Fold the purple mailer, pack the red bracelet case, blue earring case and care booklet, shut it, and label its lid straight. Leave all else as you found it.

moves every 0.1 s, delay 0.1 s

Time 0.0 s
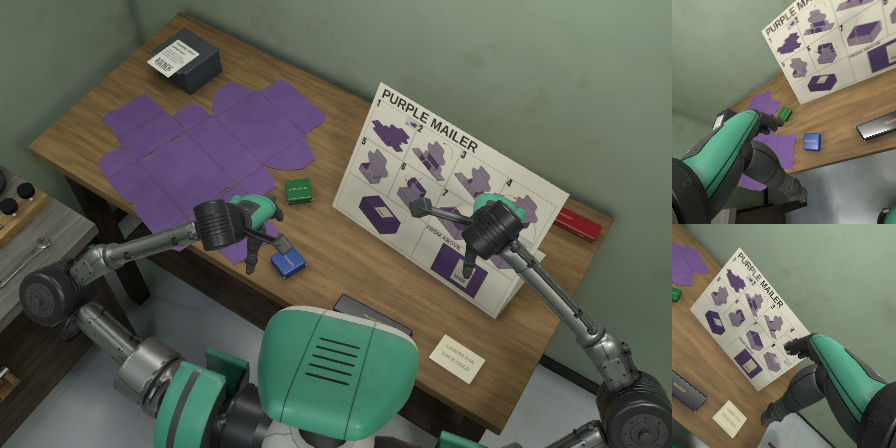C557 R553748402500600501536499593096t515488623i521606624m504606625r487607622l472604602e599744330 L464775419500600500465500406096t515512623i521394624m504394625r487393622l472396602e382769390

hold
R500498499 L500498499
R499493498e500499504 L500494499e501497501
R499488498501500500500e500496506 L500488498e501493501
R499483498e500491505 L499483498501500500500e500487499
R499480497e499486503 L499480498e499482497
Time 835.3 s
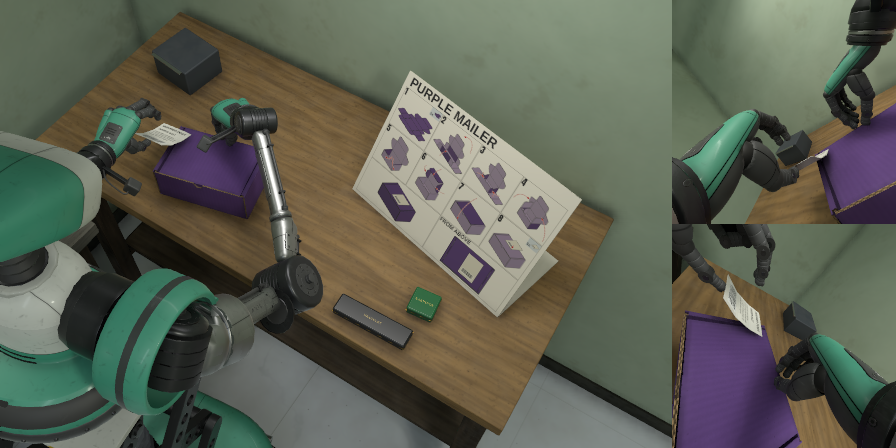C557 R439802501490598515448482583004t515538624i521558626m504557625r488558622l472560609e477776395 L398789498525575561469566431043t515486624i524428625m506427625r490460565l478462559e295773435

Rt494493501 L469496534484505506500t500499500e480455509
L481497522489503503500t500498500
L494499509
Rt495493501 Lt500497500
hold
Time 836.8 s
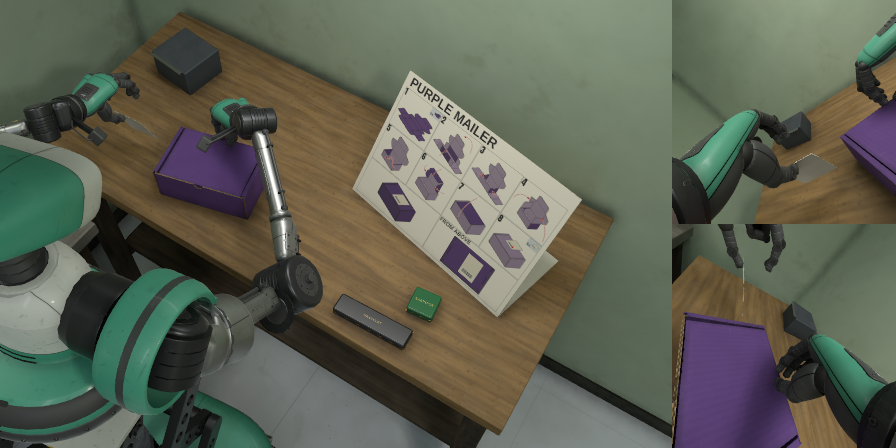C557 R439802501490598515448482583006t515537624i521558626m504557625r488558622l472560609e476776395 L386787510522588541459547422040t515481624i524426625m506426625r490459566l479461559e286755439

R507485498500501500500 L516479492504497498500t501482497i499507499m500508498r500500497l500500498
R515472492501502500500t499497501 L521477487505497498500t503470491i499513497m500513496
R525467484500503500500t504504499m500501500r500501500l500501500 L525481483507497498500t503473490i499513497m499512496r500500497l500500497
R533473475500504500500t505506499 L530491480509496497500t502481491i499510497m499509496r500500497
R538481470500505500500m500501500 L535499479509496496500t500498499i499502499m500502499l501499498
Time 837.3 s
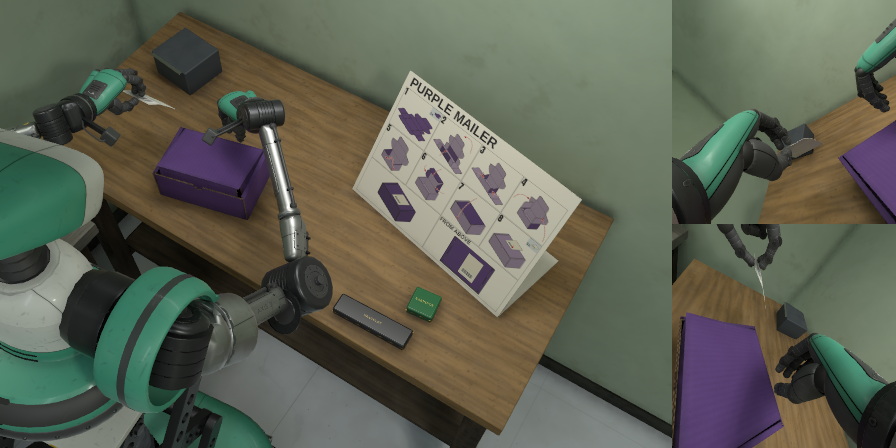C557 R445792498491598515450482585012t511531625i521558626m504557625r488558622l472560609e482774393 L395778506523584549464554424000t518452617i523439623m506439621r490460563l479461557e292762442

R541485467499506500500 L537504478509496496500t499502503i500505500m500504501r500500497l501499498
R536487471499505500500 L537505477510497497500l500499498e537533498
R520492483 L536506477510497497500t499500502r499500497l500500498e537528496
R506498494499501500500 L535506478510497496500i499505499m500504499l500500498e538526494
L535507478510497496500t499502502i500503500m500502500r500499498l500500498e539525492
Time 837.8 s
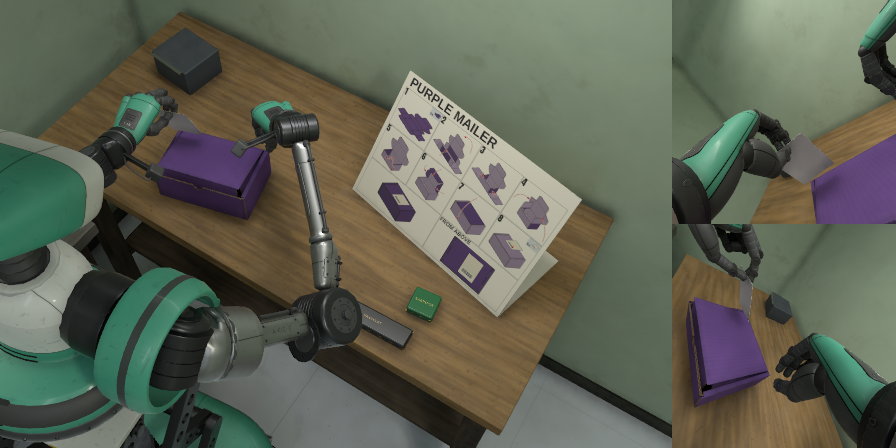C557 R463784484492598516457482589008t515535625i521558626m504558625r488559622l472561609e493774379 L414779494524573564473569432000t517453619i523441624m506442623r490460559l479460553e312780442

L536507478509497496500t499503502i500501500m500501500l500499498e540522492
L537506478509497496500t499504502m500500501r500499499e540518491
L532505480509497497500t499505502i500499500m501499501r499499499e535513491
L518502488t499505502i500499501r499499500l500500501
Lt499510503i501497502m500497502r500500504l501501504
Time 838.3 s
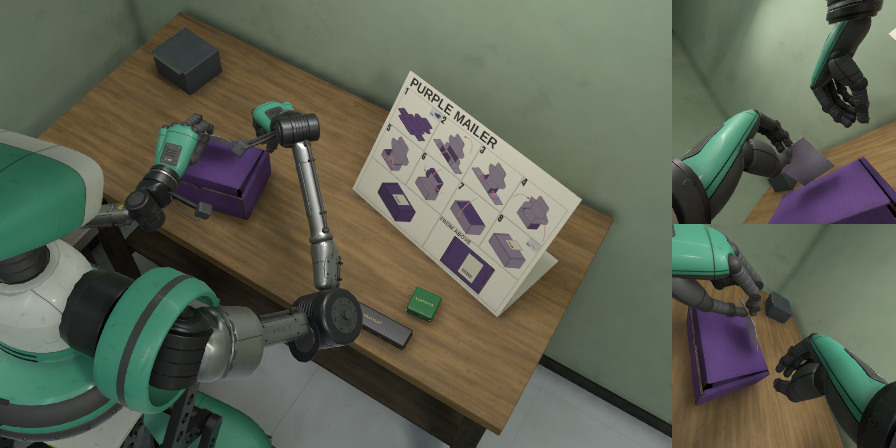C557 R463784484492599515458483589008t515535625i521558626m504558625r488559622l472561609e493774379 L432782483525559577482581444000t516457621i523442624m506442624r490458556l478459551e332791437

L499500501t499511502m500497501r500502510l501502508
L499500501500500499500t499510502
Lm500499500
Lt500503501
hold
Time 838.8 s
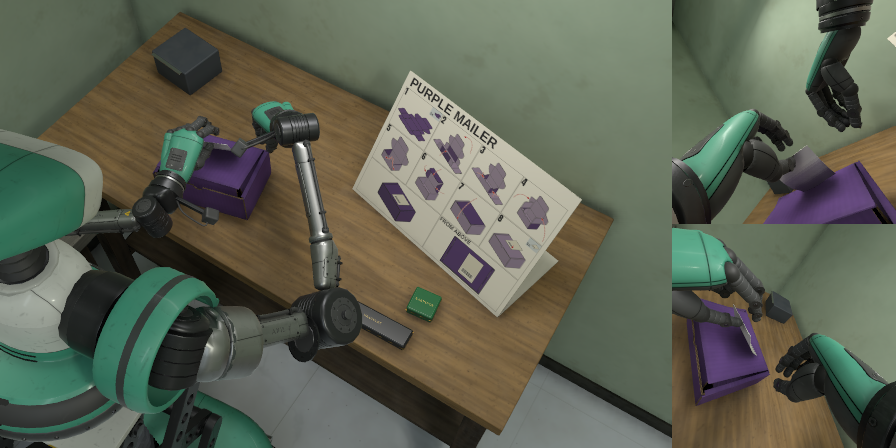C557 R463784484493599515458483589008t515535625i521558626m504558625r488559622l472561609e493774379 L434782483525557578483582445017t514471625i524439626m506439625r490460566l479461559e334792437

Lt501499500
hold
Lt500498499
L500500499t500497499
hold
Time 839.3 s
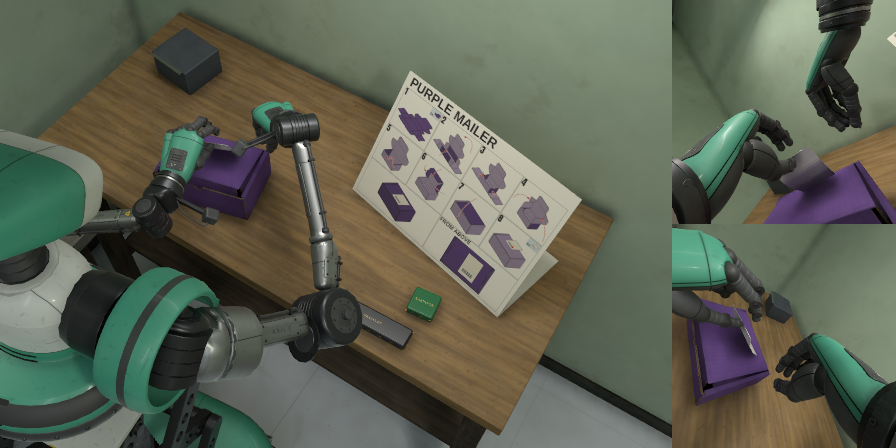C557 R463784484492599515458483589008t515535625i521558626m504558625r488559622l472561609e493774379 L434782483525558578483582445016t515471625i524439626m506439625r490460566l479461559e334792437

Lt500498500
hold
Lt500499500
Li500502500m500501500
L499500500t500497499i500503499r500500499
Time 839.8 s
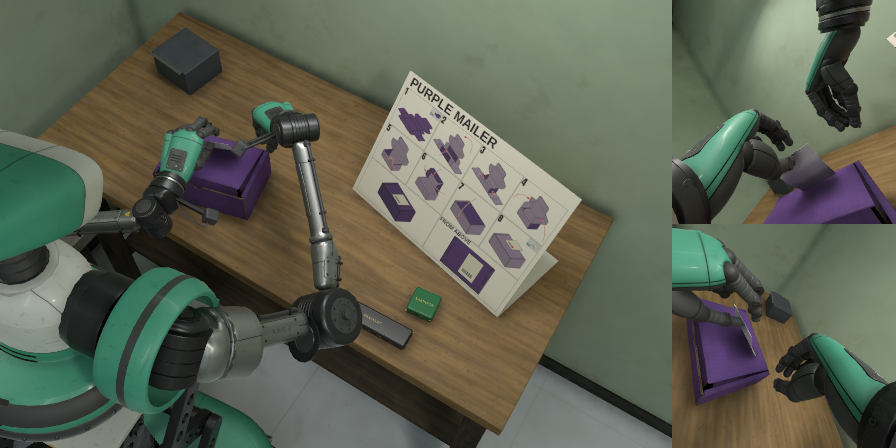C557 R463784484492599515458483589008t515535625i521558626m504558625r488559622l472561609e493774379 L434782482525558578483582445014t515468624i524439626m506439625r490460566l479461559e334792437

L499501500t500494499i499504499m500502499r500500497l500500498
L500502500t500493498i499503499m500502499
L500502499t500496499r500500497l500500497
L500502499t500497499i500502499m500502499r500500497
Lr500500497l501499498
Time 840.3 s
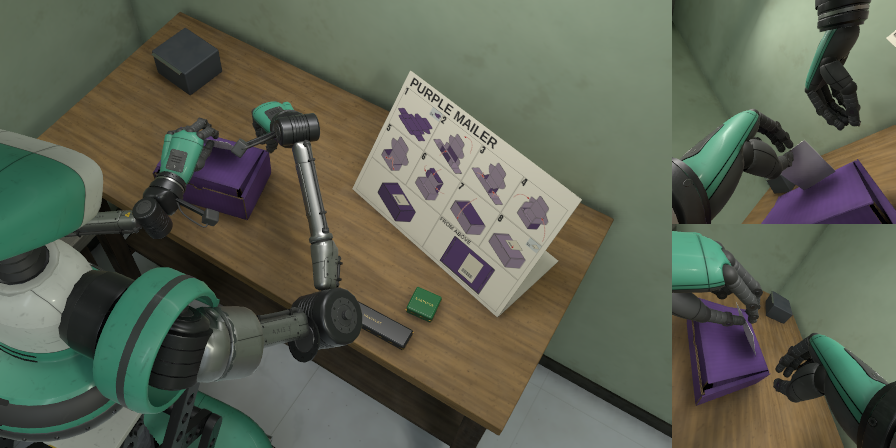C557 R463784484492599515458483589008t515535625i521558626m504558625r488559622l472561609e493774379 L434783482525558578483582445004t515461623i523443625m506441624r490460563l479461557e333792436

L500501500i500501500m500501500r500500497l501499498
Lr500499497l500499498
Lm500501500l500499498
Lt500499500i500501500
Lr500499499
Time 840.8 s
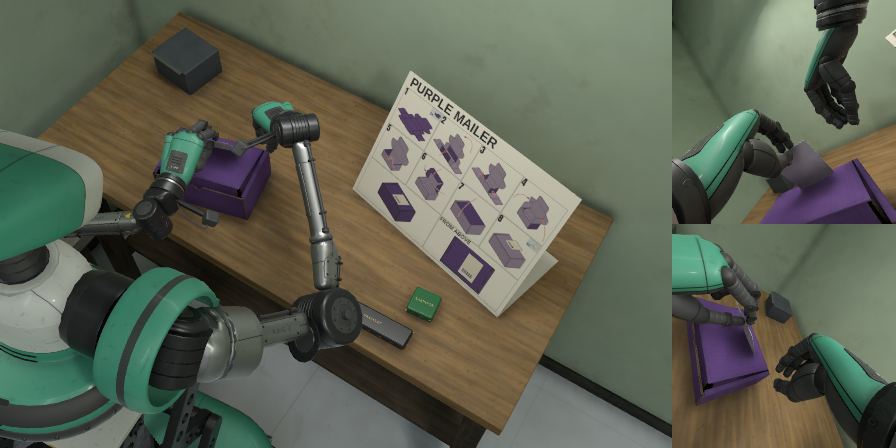C557 R463784484492599515458483589008t515535625i521558626m504558625r488559622l472561609e493774379 L434783482525558578483582445001t515460622i523445624m506443624r490459559l478459553e333792436

Ll500500499
Lt500499500i500501500m500501500r500499499
Lr500499499
hold
L500497501t500498500i500501500m500501500
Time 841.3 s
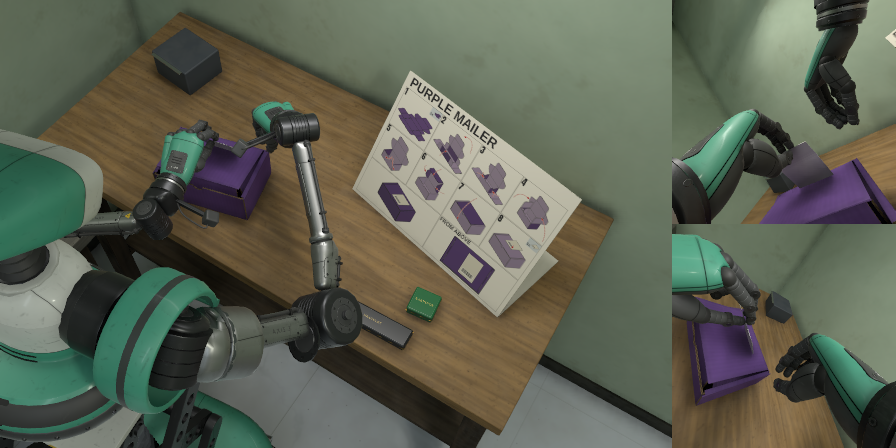C557 R463784484492599515458483589008t515535625i521558626m504558625r488559622l472561609e493774379 L434783482525558578483582445000t515459623i523446625m506444624r490458558l478459552e333792436

L500492503501500500500
L499488501502500500500i500502500
L497487496504500499500t500498499m500502500
L496491495504501499500t500497499
L498496497i499502499
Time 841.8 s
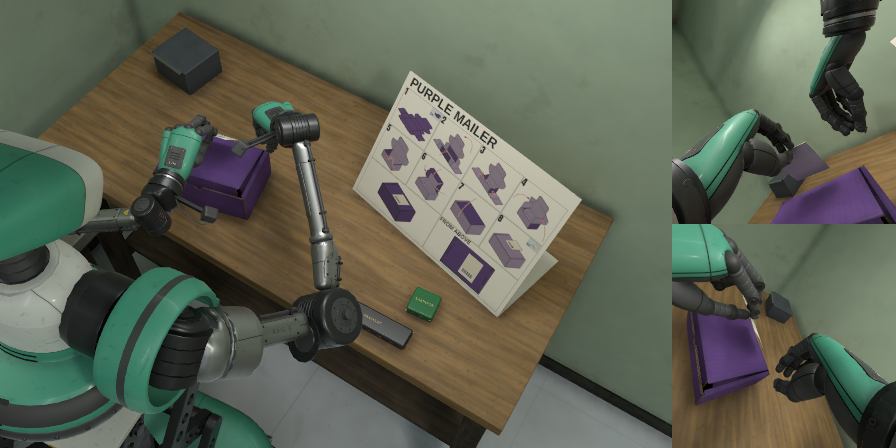C557 R463785484492599515458483589008t515535625i521558626m504558625r488559622l472561609e493774379 L433779482525555580484584447000t515459623i524446625m506445624r490458557l478459552e333792437

L500499500501500500500
hold
L500500500
R497501496503496502500
R492502491507491506500
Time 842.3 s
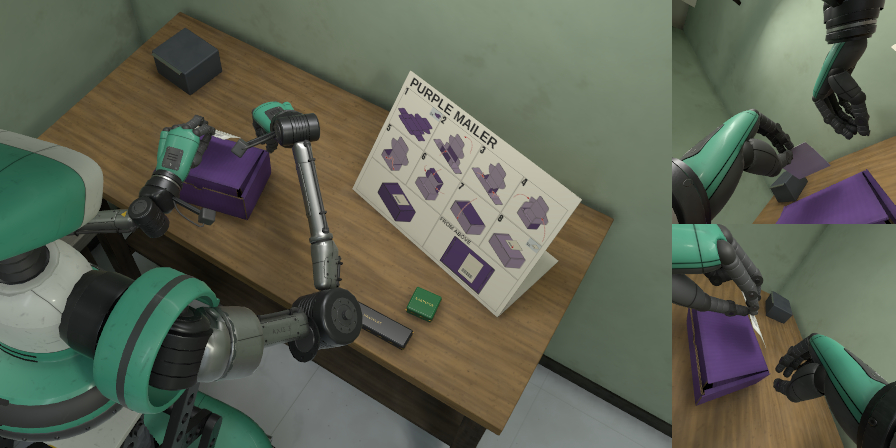C557 R463785484492599515458483589008t515535625i521558626m504558625r488559622l472561609e493774379 L433778482526553581484585449000t515459623i523447625m506445624r490458557l478459552e333791437

R490504487509489508500
R489504487510488508500 Lm500502499
R489505487510488508500
R489505488510488508500t500501500m500499500r500499500
R489505488509488508500 Lt501496499
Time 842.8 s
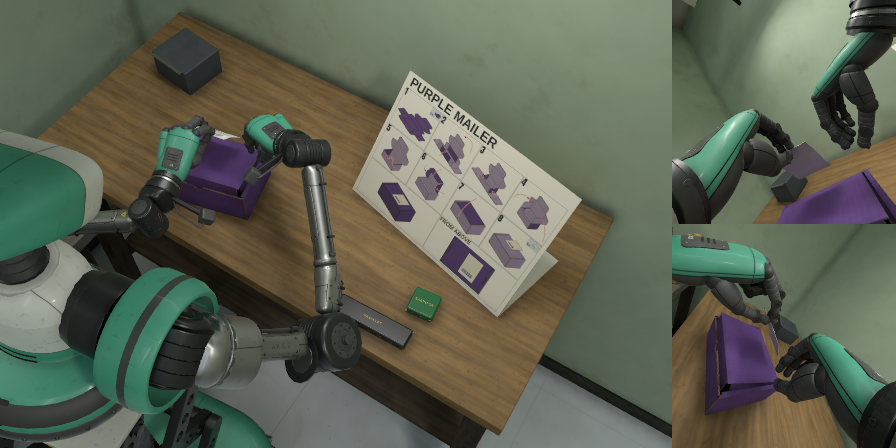C557 R457786478476593528445464575008t515535625i521558626m504558625r488559622l472561609e492779370 L433778482526553581484585449000t515459623i523447625m506445624r490458557l478459552e332791437

R489505488509488508500
R486509490509489507500
R483514492508490507500
R482516496505493505500
R484517500502497502500
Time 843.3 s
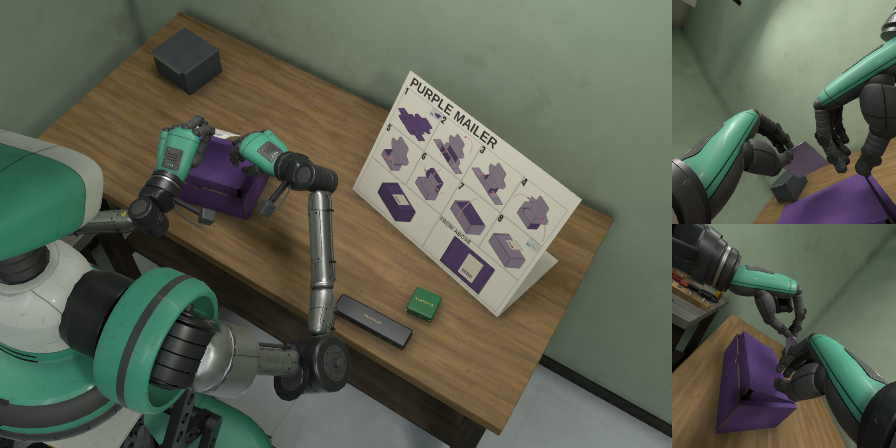C557 R449790473458583536437445555007t515536625i521558626m504557625r488558622l472561609e487786364 L433778482526553581484585449000t515459623i523446625m506445624r490458557l478459552e332791437

R488518502
R493517500
R497516498
R499515498
R499511499t501499500
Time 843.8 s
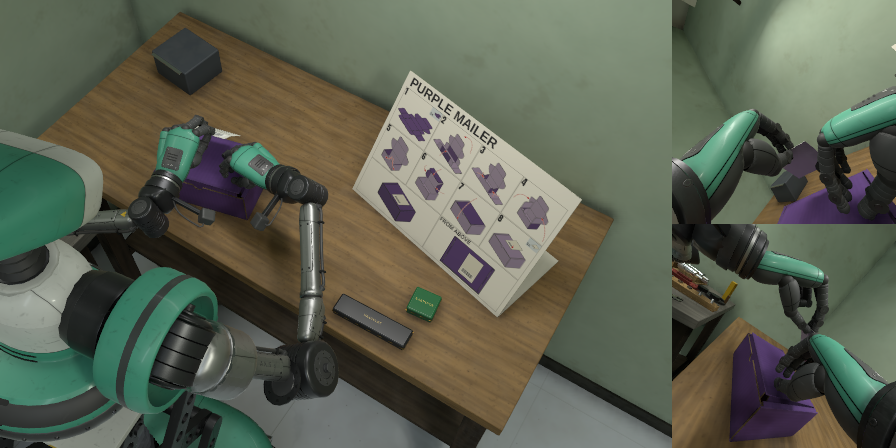C557 R444799473456582537437443552006t514537625i521558626m504557625r488558622l472561609e483790363 L433778482526553581484585449000t515459623i523446625m506445624r490458557l478459552e332791437

hold
hold
R500501500t501498500 Lt500496499
R500503500
hold
Rt501496501
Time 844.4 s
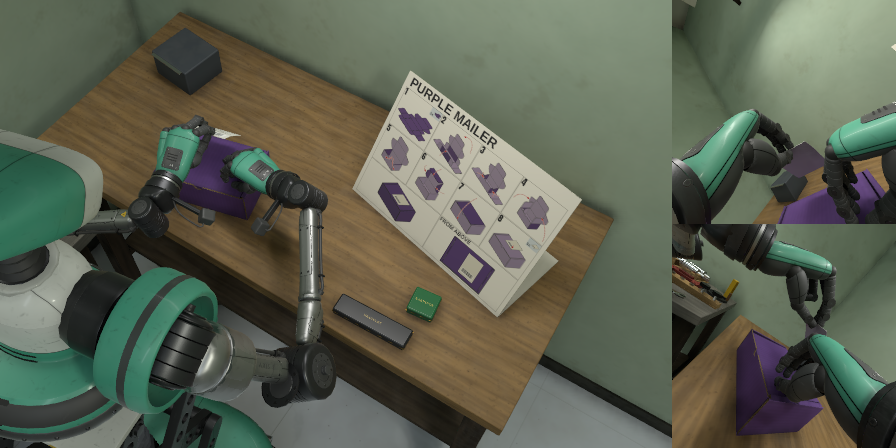C557 R444802473456582537437443552004t515538623i521558626m504557625r488558622l472561609e482790362 L433778482526553581484585449000t515458623i523446625m506445624r490458557l478459552e332791437

hold
Rt501495502
hold
Rt501494502
R500500500
R503491499t501493502
R509480499
R518472500498503498500t500498500
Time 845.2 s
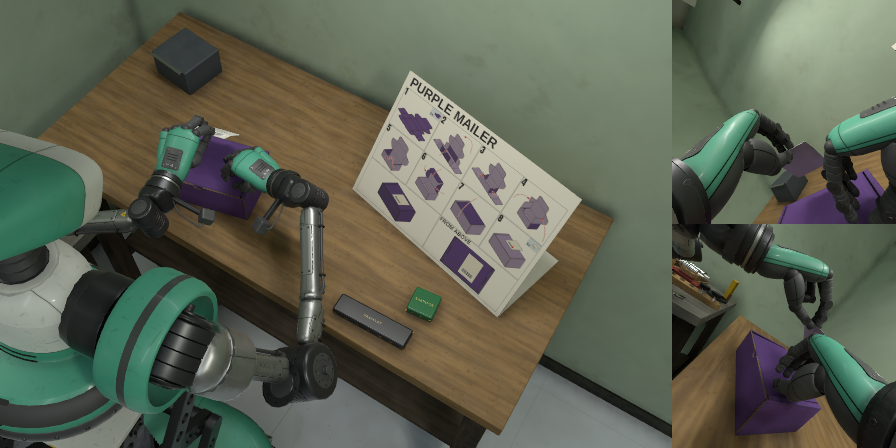C557 R445800472456582536437443552009t516534625i521558626m504557625r488558622l472561609e483790362 L433778482526553581484585449000t515458623i523446625m506445624r490458557l478459552e332792437

R524472501495506496500t499502499e520483502
R522477505493510495500t499503499
R517485509491513493500t499503499
R512489511490514492500
R511490511489515492500t500501500
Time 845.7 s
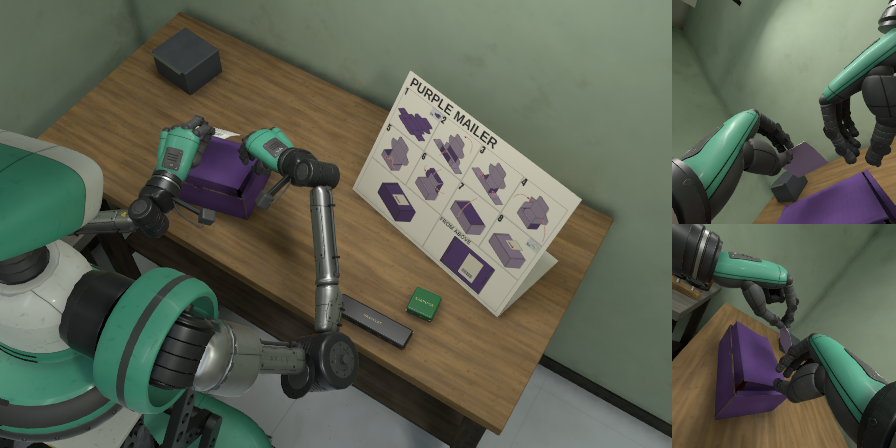C557 R456789475469590532442455568007t515535624i521558626m504557625r488558622l472561609e491783364 L433778482526553581484585449000t515458623i523446625m506445624r490458557l478459552e332791437

R511490511489515492500
R511489511490514492500
R511490511490514492500
R510491510491513492500
R506494507494509495500
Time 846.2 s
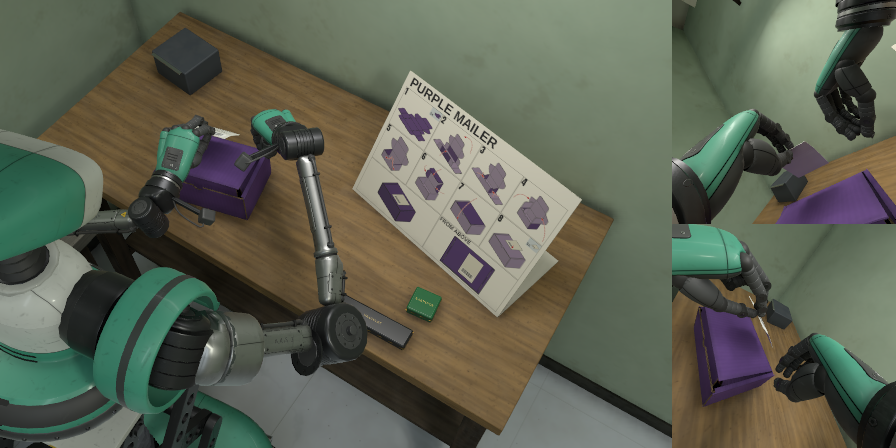C557 R462784480489598519459478588007t515536624i521558626m504557625r488558622l472561609e495775373 L433778482526553581484585449000t515458623i523446625m506445624r490458557l478459552e332791437

hold
hold
hold
R488502495501494500500 L487499504
R476504491502489501500 L473500509e471492504
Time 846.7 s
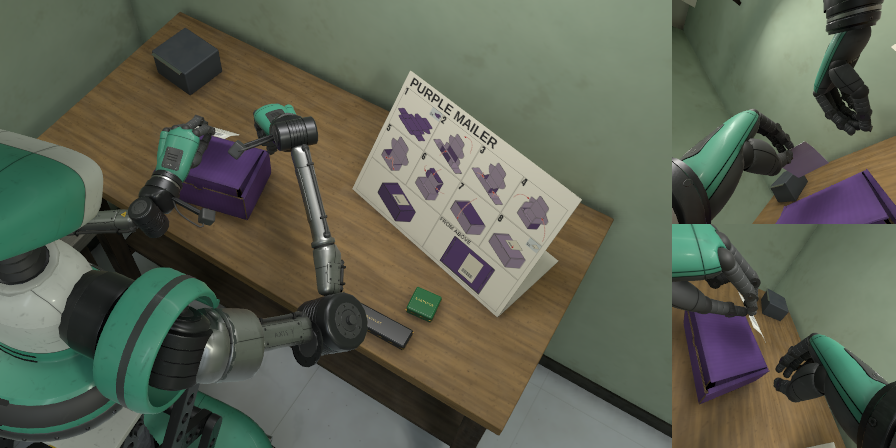C557 R463783481493598516462482591007t515536624i521558626m504557625r488558622l472561609e495773377 L432778482526553581484585449000t515458623i523446625m506445624r490458557l478459552e332791437

R470506491502487501500 L466500511e464488504
R470506493501487501500 L466500512e465487502
R471508495501488501500 L468500512e466486500
R472510497501489501500 L471500510e469486499
R472510499501489501500 L482499506e481490499
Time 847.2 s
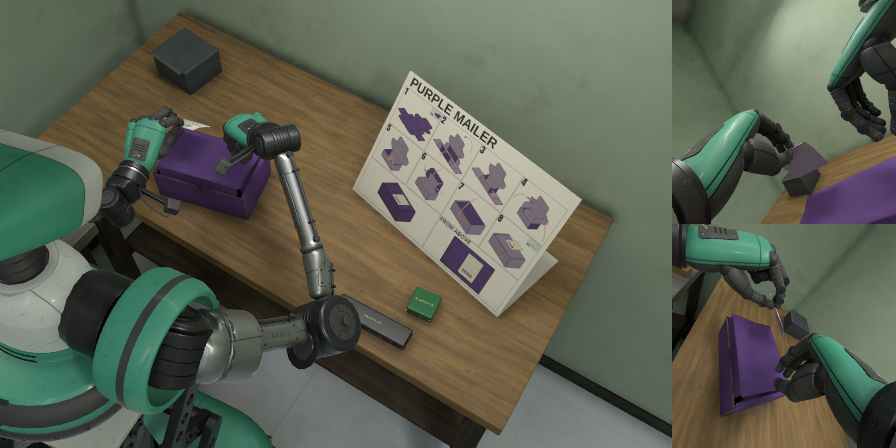C557 R447787477488598517443479579007t515536624i521558626m504557625r488558622l472561609e492776377 L415778488526553581484585450000t515458623i523446625m506445624r490458557l478459552e315786438

R472510499500489500500 L493500502
R476512500500491500500 L499500500
R481515500500493500500
R489517500500496500500
R496518499
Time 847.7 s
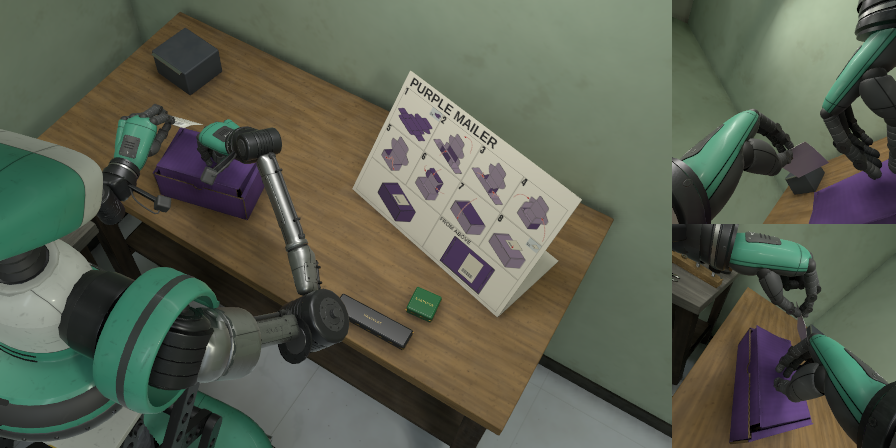C557 R435794477485598515431479569007t515536624i521558626m504557625r488558622l472561609e487779380 L412778489526553581484585449000t515458623i523446625m506445624r490458557l478459552e310783438

R499517498
R500517497
R500514498
R500511499
R499506500 Lt500495498i501501500
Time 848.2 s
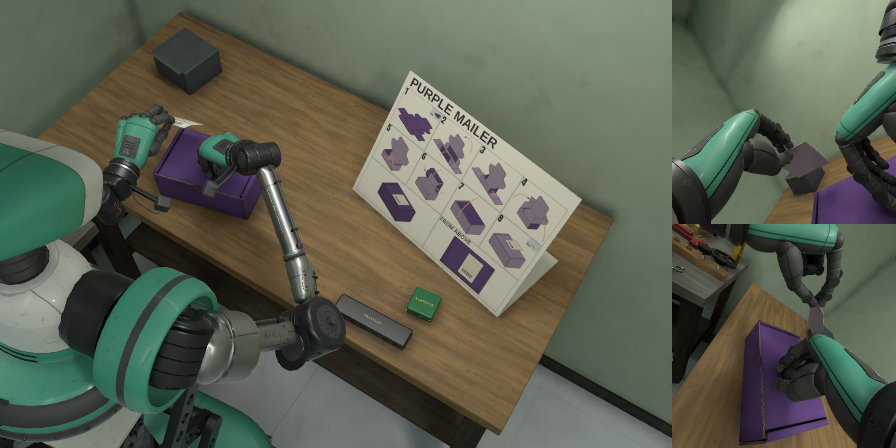C557 R434802477485598515430479569006t515537624i521558626m504557625r488558622l472561609e486781378 L412778489526553581484585449000t515458623i523446625m506445624r490458557l478459552e310783438

hold
R500503500
hold
Rt501498501 Li499503499
hold
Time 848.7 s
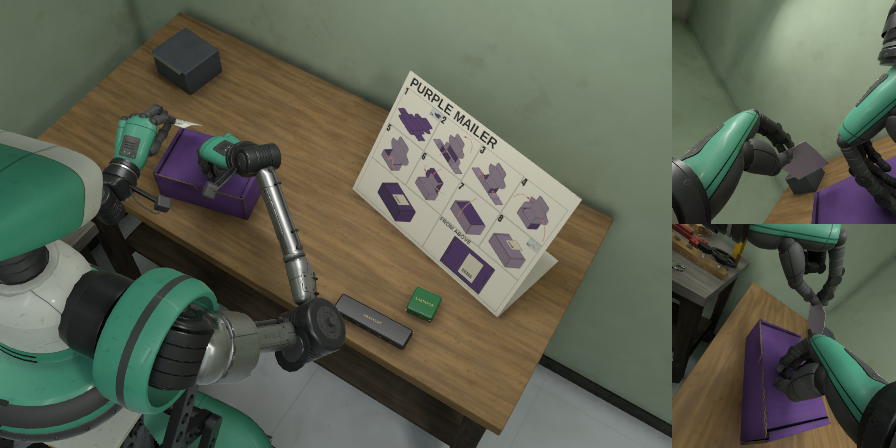C557 R434803477485598515430479569005t515537624i521558626m504557625r488558622l472561609e486782378 L412778489526553581484585450000t515458623i524446625m506445624r490458557l478459552e310783438

R499502500t501497501
R499497500
R501490501
R507476502
R514466502500503500500t500501500
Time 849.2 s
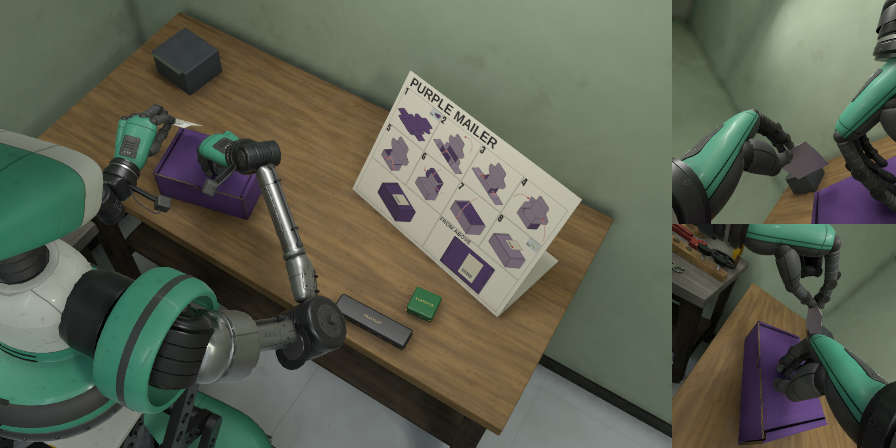C557 R435800477485598514430480569008t516535625i521558626m504557625r488558622l472561609e486781378 L412778489526553581484585449000t515458623i524446625m506445624r490458557l478459552e310783438

R525469503499509500500
R535478505499514500500
R540484507499517499500
R541486507499518499500
R540487506499518499500
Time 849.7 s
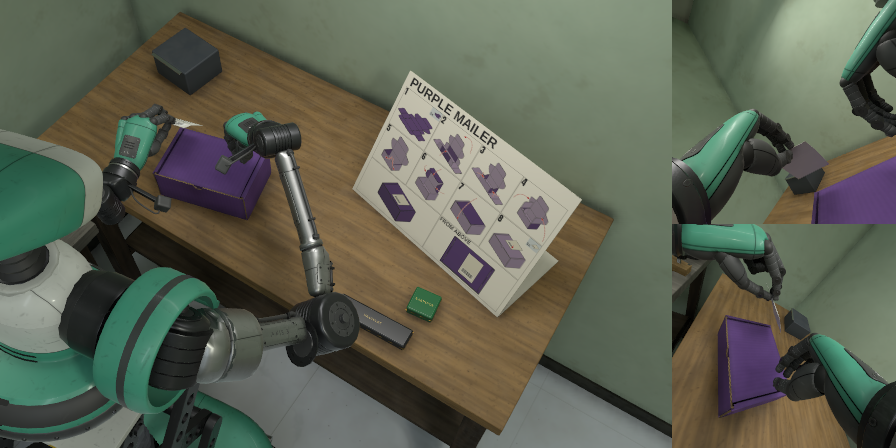C557 R451787479489598516447481582006t516536625i521558626m504557625r488558622l472561609e491776378 L412778489526553581484585450000t515458623i524446625m506445624r490458557l478459552e310783438

R537488506499517499500
R523493504499511499500
hold
Lt501496499
hold
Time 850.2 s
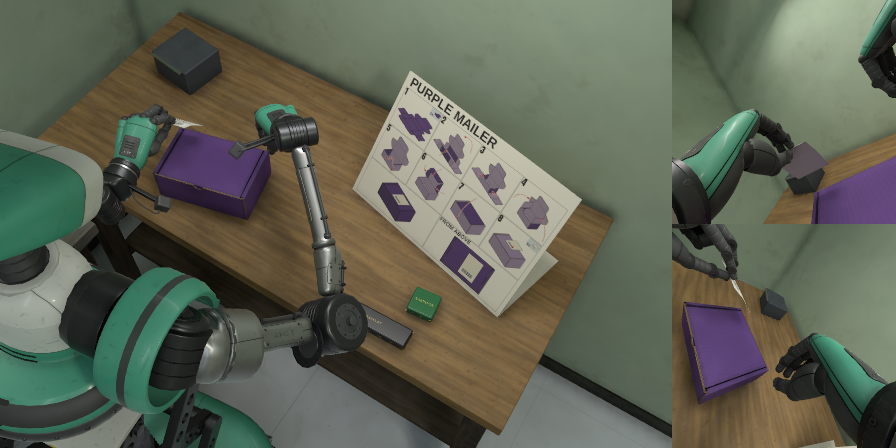C557 R464783481493598516464482592006t516536625i521558626m504557625r488558622l472561609e495773376 L412778489526553581484585449000t515458623i524446625m506445624r490458557l478459552e310783438

hold
hold
L513502495
L526505490500501500500
L533506488500502500500
L533506488500502500500e530512500
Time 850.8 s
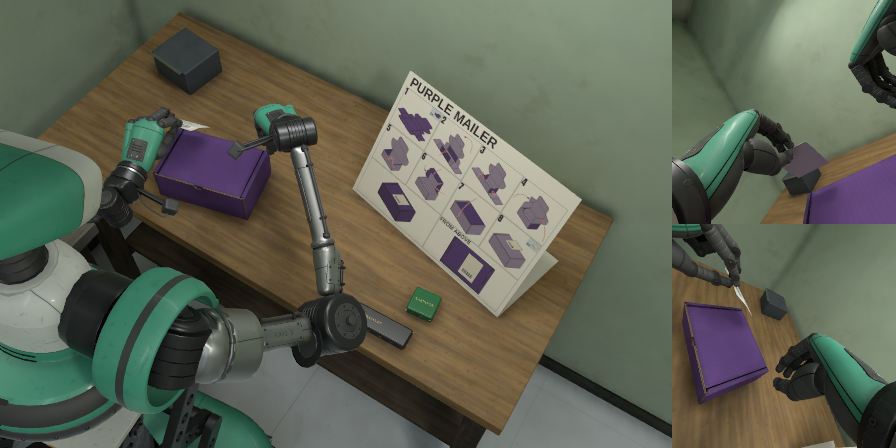C557 R464783481493598516464482592006t516536625i521558626m504557625r488558622l472561609e495773376 L417779487526553581483585449000t516458623i524446625m506445624r490458557l478459552e315786437

L532506488e530510500
L529505489500502500500e527508499
L518503493
L506501497
hold
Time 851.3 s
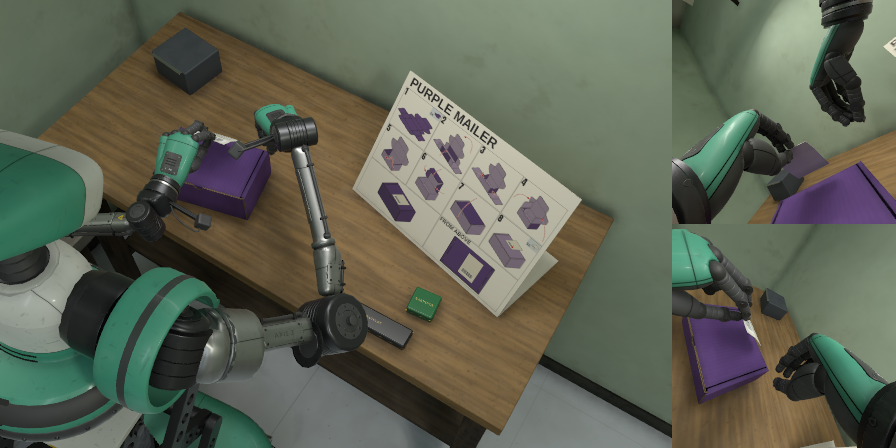C557 R464783481493598516464482592006t516536625i521558626m504557625r488558622l472561609e495773377 L432782482528553580482585450000t516458623i524446625m506445624r490458557l478459552e330791437

hold
R495501504500496500500 L503509498501501499500
R489502508500493500500 L506517497
R486503510500492500500 L505519497502501499500
R485503509500492500500 L502517497
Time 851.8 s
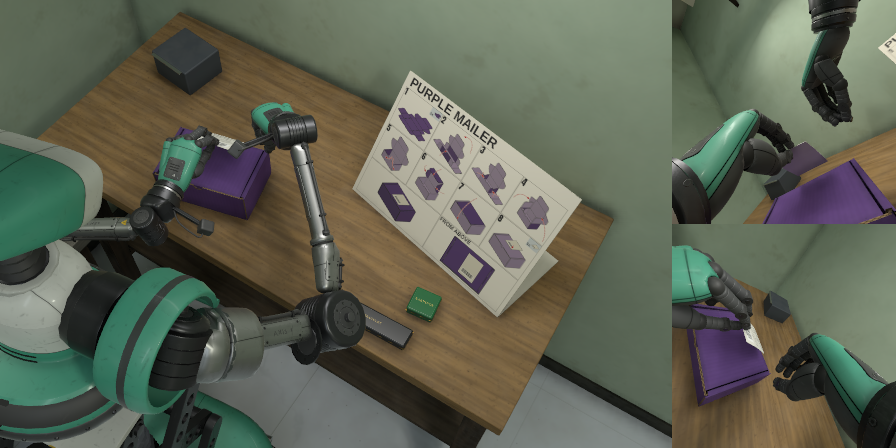C557 R461784483492598516459482590006t516536625i521558626m504557625r488558622l472561609e494773379 L434786481529552580482585451000t516458623i524446625m506445624r490458557l478459552e330792436

R484504508500492500500 L499516494501500500500
R484505508500493500500 L497516491
R484507508500495500500 L496516491497500501500
R482508507500495500500 L497516493494500502500e498501497
R482508507501495500500 L499515497489500504500e500500499
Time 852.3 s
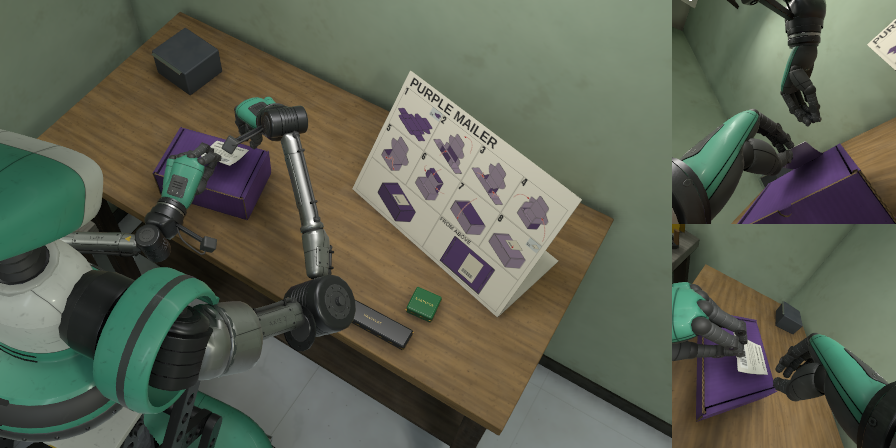C557 R453786488491599514448483584006t516536625i521558626m504557625r488558622l472561609e489773385 L433795477530552580482585451000t516458623i524446625m506445624r490458557l478459552e329794432

R482508507501496500500 L500513500486500505500e502501499
R482508507500497500500 L501507501490500504500
R483508507500497500500
R482508506500496500500
R483507506500496500500 L500500499
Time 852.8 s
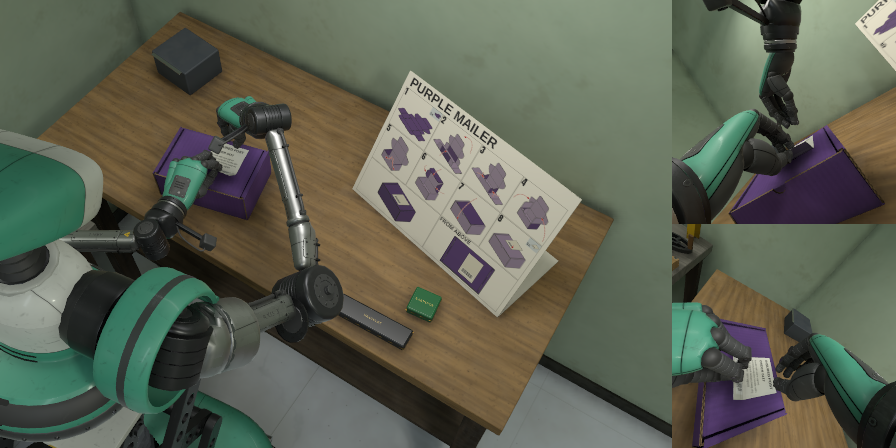C557 R443791492490599514442483579006t516536625i521558626m504557625r488558622l472561609e484774390 L433801477526566571477575438000t515458623i524446625m506445624r490458557l478459552e329794432

R490504504
Lt502495498i499503499m500501500
R500500499
hold
hold
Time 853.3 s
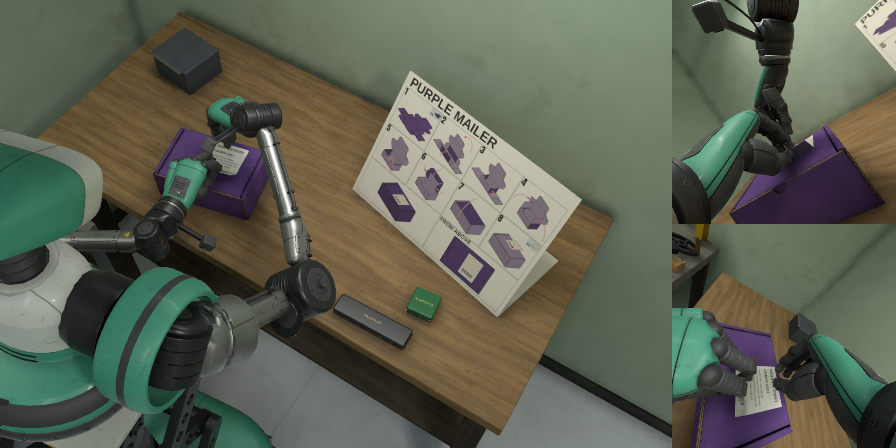C557 R439793493489599513439483577006t516536625i521558626m504557625r488558622l472561609e482774392 L433801477526566571477575438000t516458623i524446625m506445625r490458557l478459552e329794432

L500498498500499500500
L499497496500498500500
L500497496
hold
hold
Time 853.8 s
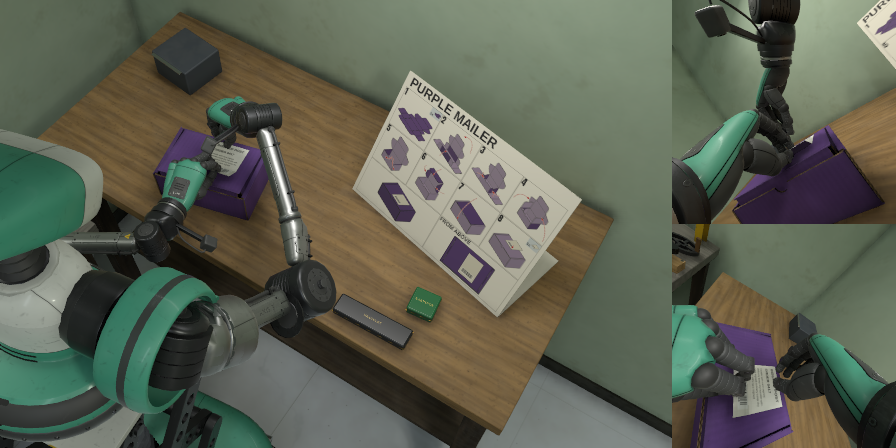C557 R439793493489599513439483577006t516536625i521558626m504557625r488558622l472561609e482774392 L433800475525566571478575438000t516458623i523446625m507445625r490458557l478459552e330795431

hold
R499503499 L500499502t500498500i500502500m500501500
R499507498 L501498503t499500500i500501500m500501500
R498509498500499500500 L501498504t500501500i500499500m500499500
R498509498 L501498504t500499500i500500499m500500499
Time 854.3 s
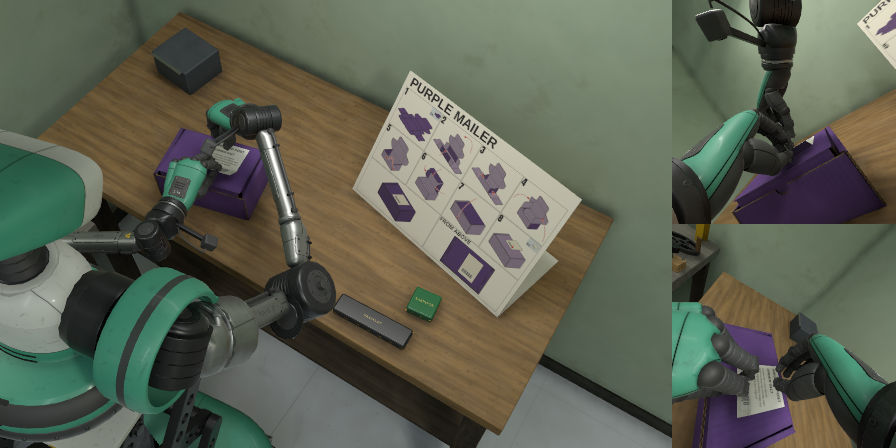C557 R439795493489599513439483577006t516536625i521558626m504557625r488558622l472561609e482775392 L433799476525566571478575438000t516459624i524446626m507445625r490458557l478459552e330795432

R499510498 L501499504t500500499i500499500m500499500
R499510498 L501499503t500501500i500499500m500498500
R499510499 L501499502t500506500i500494500m500495500
R500509499 Lt500507500i500495500
R500509499 Lt500507500i500497500
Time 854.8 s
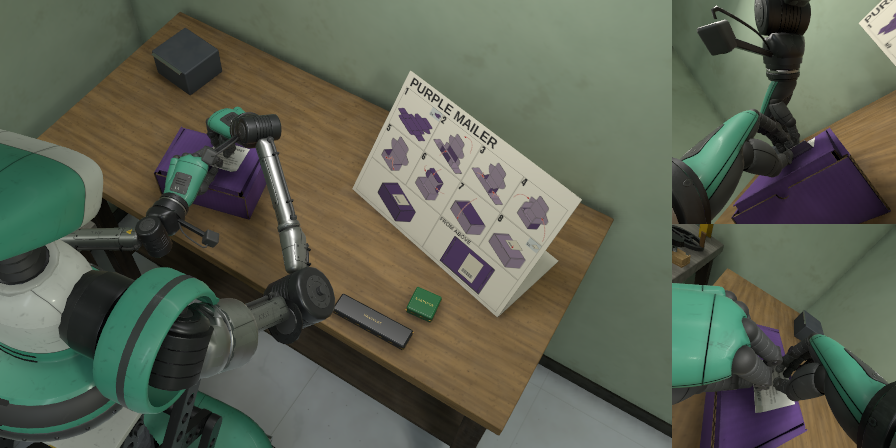C557 R438800492489599513438483577006t516536625i521558626m504557625r488558622l472561609e481777390 L434799477525566571478575438002t516460623i524443625m507442625r490458557l478459552e331794432

R500510500
R500508500t499499500
Lt500497499
Rt497498500 Lt501495499
R499505500
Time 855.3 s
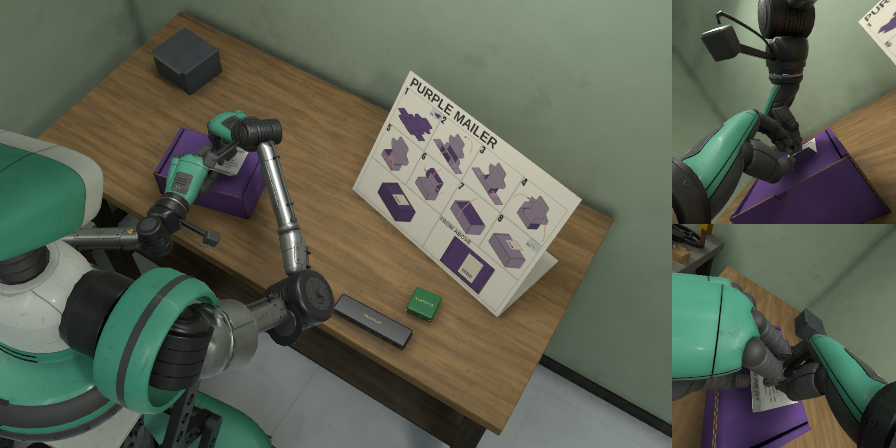C557 R438802492489598513438483577005t517537624i521558626m504557625r488558622l472561609e481778389 L434799478525566571478575438014t516469624i524440625m507440625r490458557l478459552e331794432

Lt501494499
R500505500 Lt499499500i500499500r500501502l500501502
Rt498497500 Lt499502501r500501504l500501504
Lm500499500l500501503
Li500499500m500499501
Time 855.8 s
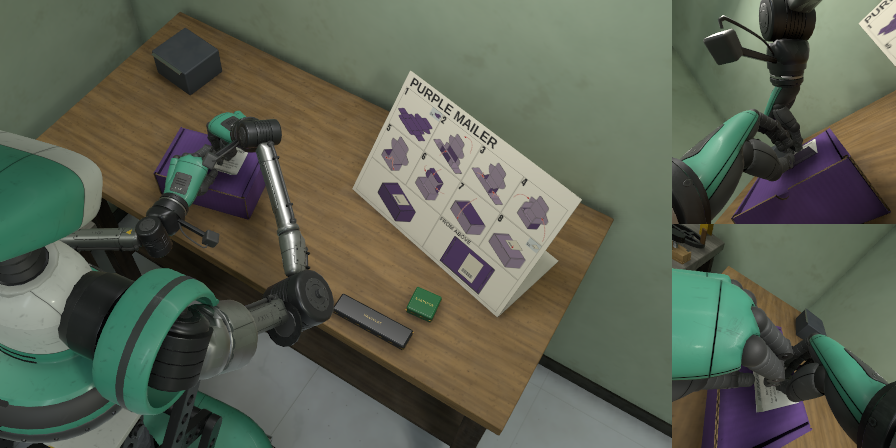C557 R438802492489598513438483577005t515537624i521558626m504557625r488558622l472561609e481778389 L434799477525566571478575438010t516465623i524440625m507440625r490459559l478460554e331794432

L500500502r500500502l501500502
Rt498497501 Lt500501500
Lr500500502
Rt498496502 Lr500500502l500500502
Lt500501501r500500502
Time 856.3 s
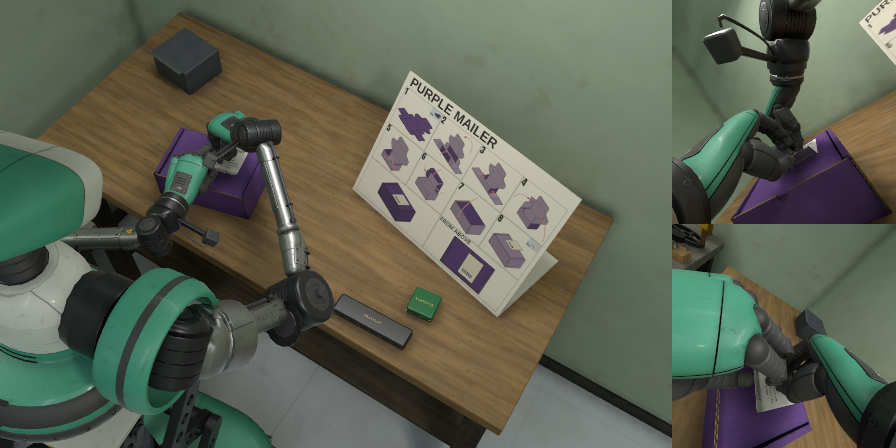C557 R438802492489598513438483577006t515537623i521558626m504557625r488558622l472561609e481778389 L434799478525566571478575438013t515467624i524439625m507439626r490459563l479460557e331794432

L500500500497500501500r500500502
L500500500493500502500l500500501
Rt497495501 L501500500490500503500r500501501
L501500500489500504500
L500500500489500504500l501501500
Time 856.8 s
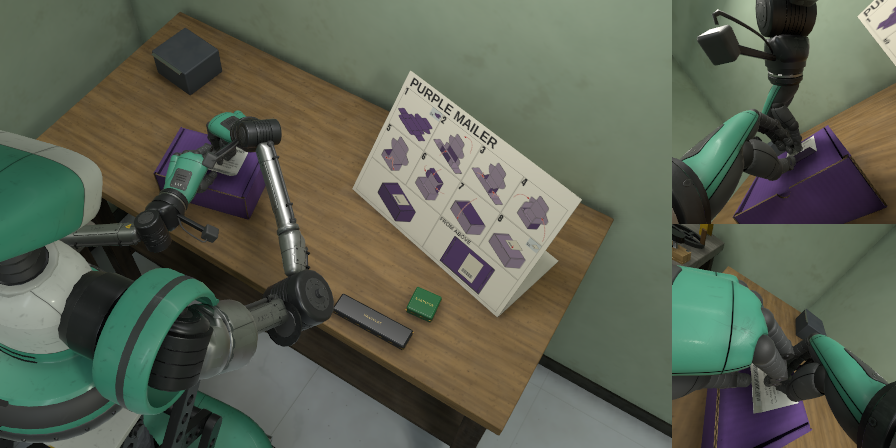C557 R438802492489598513438483577006t515537624i521558626m504557625r488558622l472561609e481778389 L434799477523572565476569432014t515468625i524439625m507439626r490459566l478460559e332794432

L500499500489500504500
L500499501491500503500e505498504
Rt498495501
Rt498494501
L500501500
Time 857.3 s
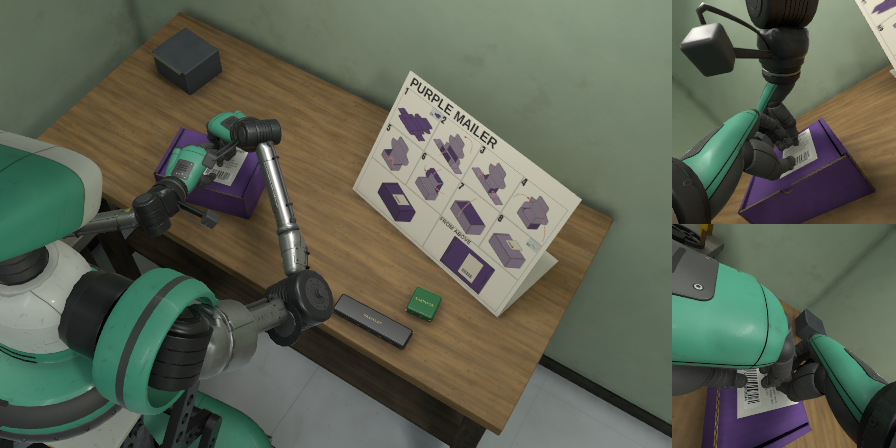C557 R438802492489598513438483577006t515537624i521558626m504557625r488558622l472561609e481778389 L433799477519583553473556422014t515468625i524439625m507439626r490460566l479461559e335794433

hold
hold
L496490499t500501500i500499500m500499500
L490480499t500502500i500498500m500498500
L482477502t500503500i500497500m500497500
L475479507499500501500t500502500i500498500
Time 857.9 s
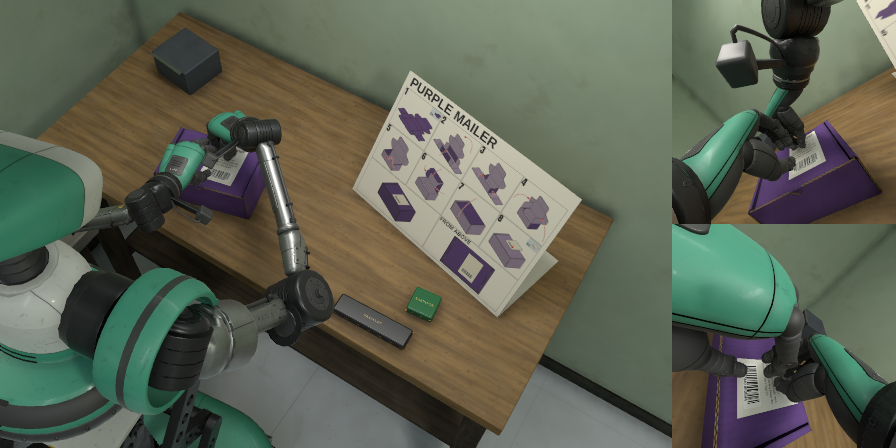C557 R438802492489598513438483577006t515537624i521558626m504557625r488558622l472561609e481778389 L430794476519583553473556422017t515469625i524437625m507437626r490460566l479461559e333794434

Rt497494502 L469483514498501501500t500504500i500496500m500496500e471488509
L464487522497503501500t500502500i500498500m500498500e462483511
L462493530495504502500t500504500i500496500m500496500e456478509
Rt497493501 L461498535494505503500t500501500i500499500m500499500e455474507
L461499537494506503500t500504500i500496500m500496500e455468506
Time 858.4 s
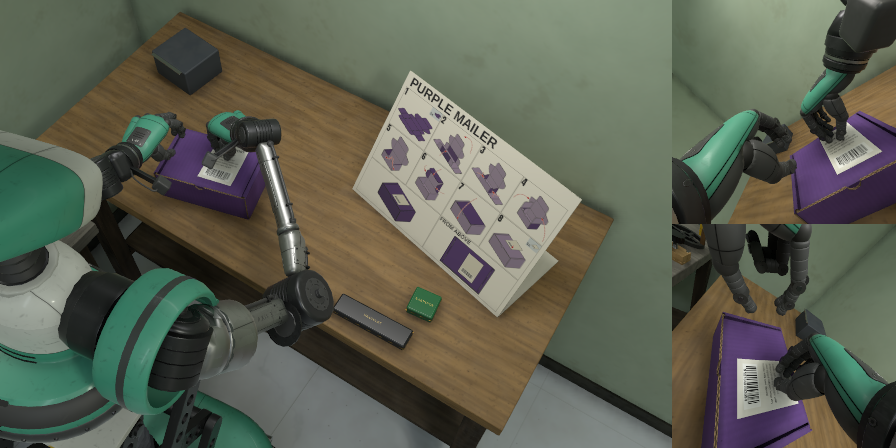C557 R438802492489598513438483577006t515537625i521558626m504557625r488558622l472561609e481778389 L412787487519586547468551420026t515474625i524432625m507432626r490460566l479461559e317787438

L461500537493506503500t500502500i500499500m500499500e457465504
Rt498493501 L462499537493506503500t500504500i500496500m500496500e461463502
L462500537493506503500t500502500i500499500m500499500e465461500
L461501537494506503500t500504500i500496500m500496500e470461500
L464500535494505503500
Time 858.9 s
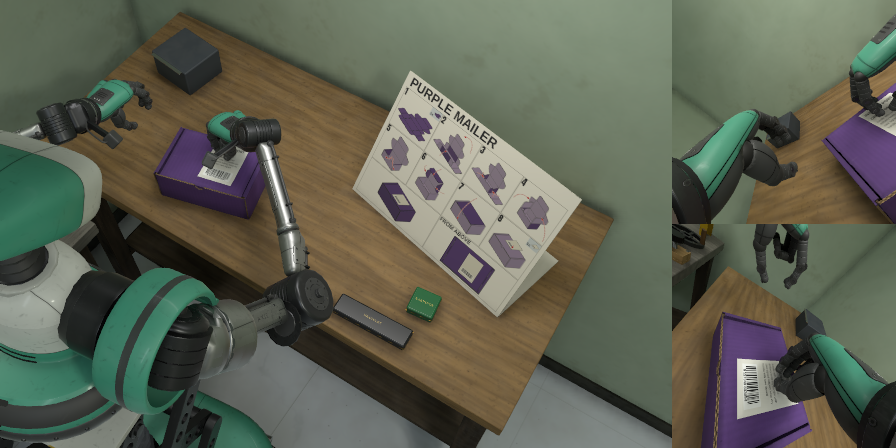C557 R438802492489598513438483577006t515536624i521558626m504557625r488558622l472561609e481778389 L391787506518592534456539419034t515478625i524429625m507429626r490460566l479461559e295768440

L478499522
L492498508i500499500
hold
hold
L501501500
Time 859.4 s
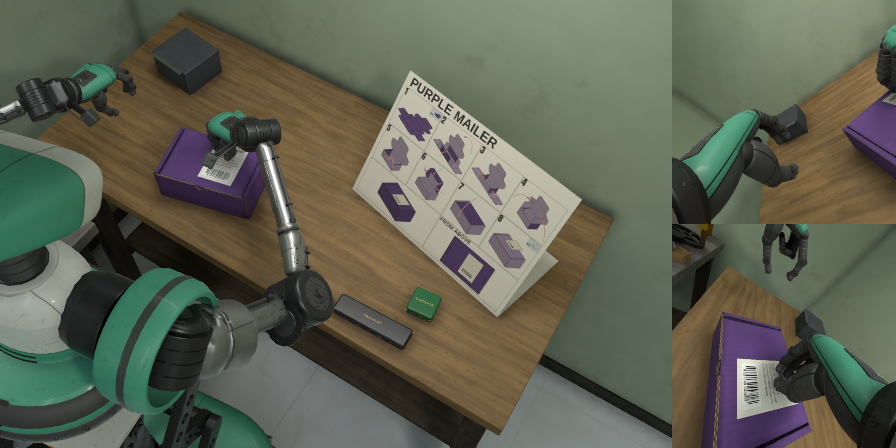C557 R438802492489598513438483577006t515536624i521558626m504557625r488558622l472561609e481778389 L383786513517594530452534419039t515480625i524426625m507426626r490460566l479461559e288758439

hold
L501501500
L502501500
hold
hold
